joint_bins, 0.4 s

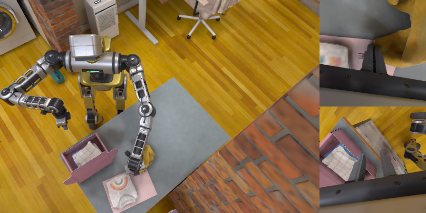R joints 80 45 -70 124 83 -102 -26, 380 -148 162, 15 1 -99, -97 -20 -15, 30. L joints 86 22 -109 39 102 -75 35, 602 263 17, -1 4 -100, -31 95 4, 2. Torso joints 435. Base. Camera 881 282 1546, -42 7 -90, 0 100 8

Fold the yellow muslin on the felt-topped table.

128 128 128 128 128 128 128 70 133 132 130 135 126 124 116 0 128 128 128 128
